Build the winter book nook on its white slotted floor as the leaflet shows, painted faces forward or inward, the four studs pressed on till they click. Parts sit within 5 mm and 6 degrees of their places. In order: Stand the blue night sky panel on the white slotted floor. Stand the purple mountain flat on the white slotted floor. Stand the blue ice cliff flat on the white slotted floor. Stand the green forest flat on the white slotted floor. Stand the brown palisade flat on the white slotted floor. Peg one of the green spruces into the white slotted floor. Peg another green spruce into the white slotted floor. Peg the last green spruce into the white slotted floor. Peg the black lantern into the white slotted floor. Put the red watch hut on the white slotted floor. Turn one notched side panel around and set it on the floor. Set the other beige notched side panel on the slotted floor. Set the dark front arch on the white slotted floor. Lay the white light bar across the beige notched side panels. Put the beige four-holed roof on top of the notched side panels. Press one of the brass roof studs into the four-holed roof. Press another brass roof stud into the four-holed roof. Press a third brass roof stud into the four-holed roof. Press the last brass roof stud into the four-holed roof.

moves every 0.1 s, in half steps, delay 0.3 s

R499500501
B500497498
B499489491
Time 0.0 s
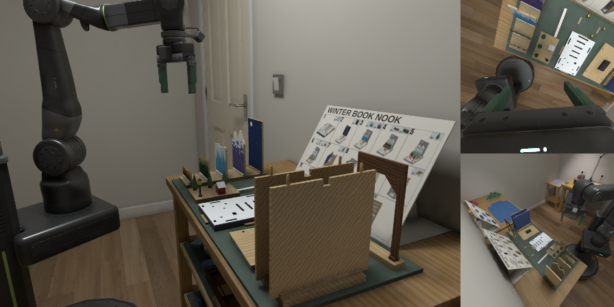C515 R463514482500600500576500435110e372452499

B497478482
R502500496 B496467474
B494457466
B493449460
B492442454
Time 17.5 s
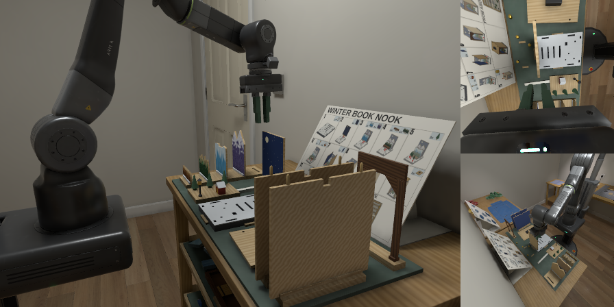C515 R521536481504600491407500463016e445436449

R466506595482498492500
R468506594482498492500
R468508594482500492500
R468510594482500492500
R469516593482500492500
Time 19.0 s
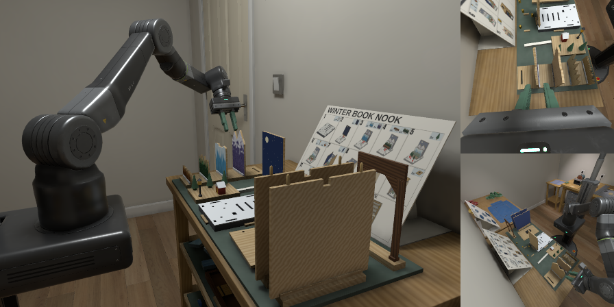C515 R499555548521582447407500462026e441474505

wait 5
R499498496
R500498494
hold
hold
hold
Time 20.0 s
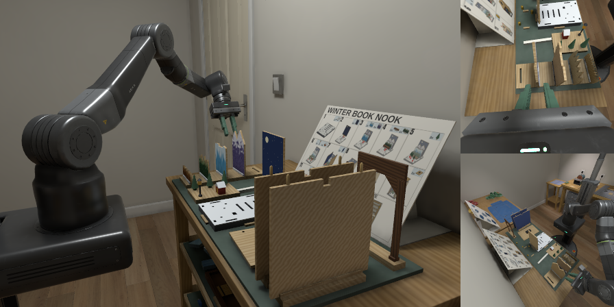C515 R499558548521582447407500462026e442476506

R503508492
R505518485
R506530475
R508536470
R508530476
R505518485
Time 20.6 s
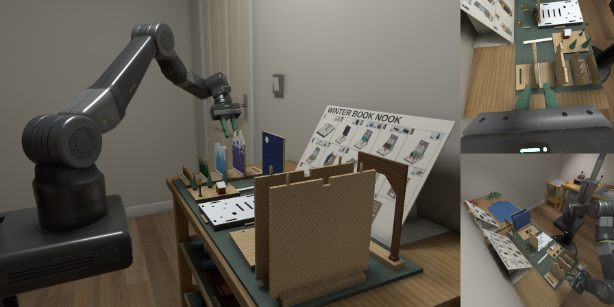C515 R500560547521582447407500462026e442476506

R500508492
hold
R500498497
R500498497500500500475
hold
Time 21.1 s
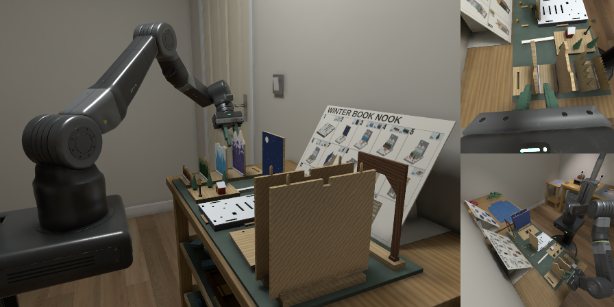C515 R502567542521582447407500462026e444476505

hold
hold
hold
hold
hold
hold
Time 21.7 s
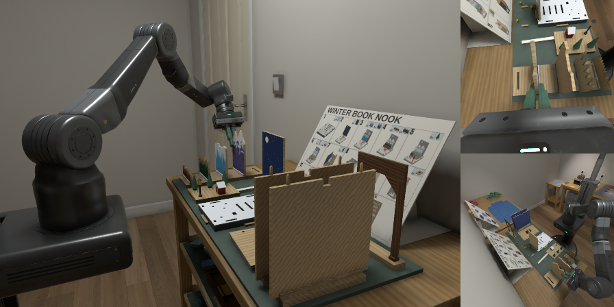C515 R502567542521582447407500462005e444476505

R499476499
R500456494
R502452476
R504462455
R509472428
R511482407
R511490398
R511496398
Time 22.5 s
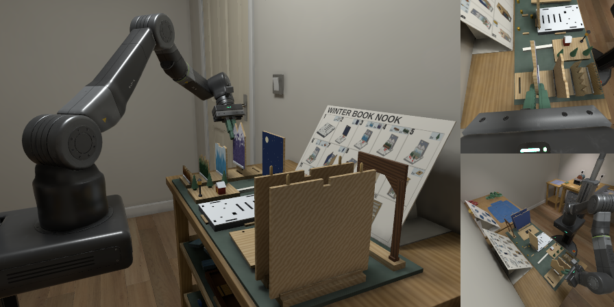C515 R502559537521582447407500462005e443469501

R513500397
R511502396
R511504396
R513504397
R515504397
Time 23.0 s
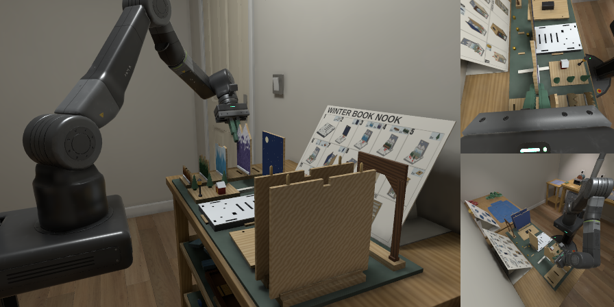C515 R506557511521582447407500462005e445455486

R517504399
R519506404
R521506414
R522506433
R524504453
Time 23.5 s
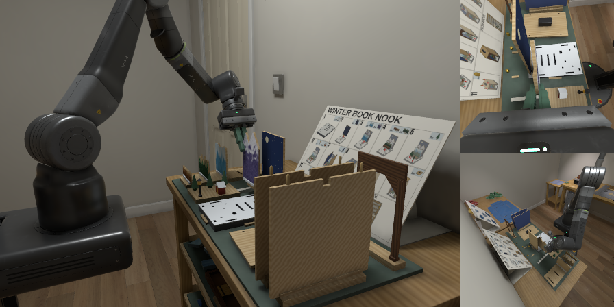C515 R510559484521582447407500462005e447447472

R521504472
R516504488
R509500497
R501498499
hold
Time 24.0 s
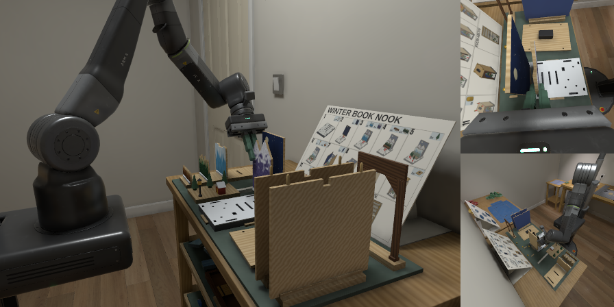C515 R517561468521582447407500462005e452445465

hold
hold
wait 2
R497500500
hold
hold
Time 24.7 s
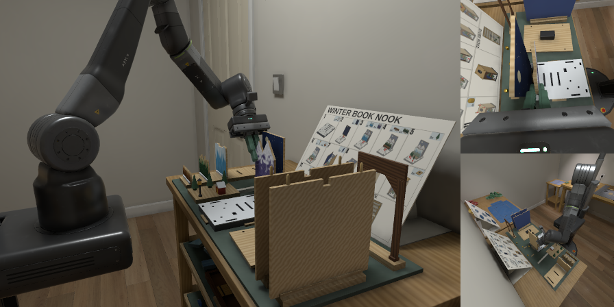C515 R518561468521582447407500462005e453446465

hold
R499500499
R501502499
R501504499
R501506499
R500506500
R500508500
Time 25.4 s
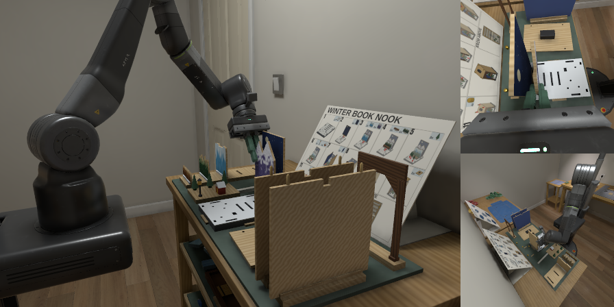C515 R518561468521582447407500462005e453446466

R499508499
R499510499
R499510499
R499510499
R499506499
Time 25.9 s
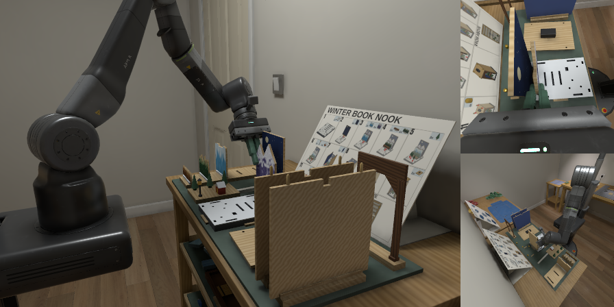C515 R518564468521582447407500462005e454447467

R499502499
hold
hold
R499498499
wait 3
R499498499500500500510
R499498499500500500505
